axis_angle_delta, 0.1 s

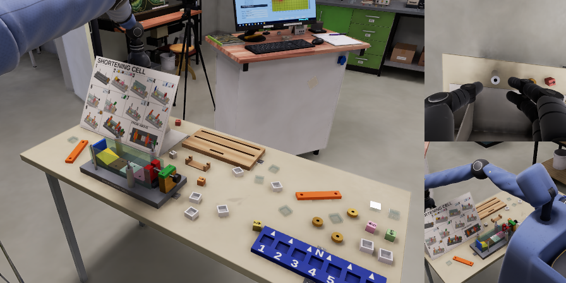R 981 88 130, 0 -3 -100, 2 -100 3, 47, tips 0 -36 176, 15 34 178, -15 34 178. Base. Camera -103 -865 727, 75 40 -53, 48 -88 2

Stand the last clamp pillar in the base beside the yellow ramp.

position: 0.0 0.2 -1.9; rotation: -0.65 -0.76 0.03 0.4; gripper: 2.8; thumb: 0.0 1.1 0.0; index: 0.0 -1.2 0.0; middle: 0.0 -1.1 0.0
